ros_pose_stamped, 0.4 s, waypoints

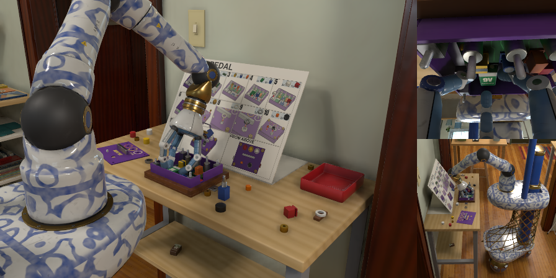R 381 42 35, -51 3 -86, -51 -82 27, 36, tips 0 -26 146, 23 14 147, -22 13 146. Base. Camera -272 -591 432, 74 58 -34, 62 -78 0
pose: {position: {x: 0.3808, y: 0.0416, z: 0.0350}, orientation: {x: 0.919, y: -0.293, z: -0.257, w: 0.065}}
gripper: {position: 0.0360}
thumb: {thumb_x: 0.0000, thumb_y: -0.0257, thumb_z: 0.1462}
index: {index_x: 0.0233, index_y: 0.0135, index_z: 0.1467}
middle: {middle_x: -0.0221, middle_y: 0.0126, middle_z: 0.1461}
base: {forward: 0.0000, left: 0.0000, turn_left: 0.000}

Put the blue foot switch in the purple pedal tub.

pose: {position: {x: 0.3802, y: 0.0159, z: 0.0749}, orientation: {x: 0.917, y: -0.327, z: -0.218, w: 0.064}}
gripper: {position: 0.0370}
thumb: {thumb_x: 0.0000, thumb_y: -0.0260, thumb_z: 0.1467}
index: {index_x: 0.0233, index_y: 0.0133, index_z: 0.1467}
middle: {middle_x: -0.0227, middle_y: 0.0129, middle_z: 0.1462}
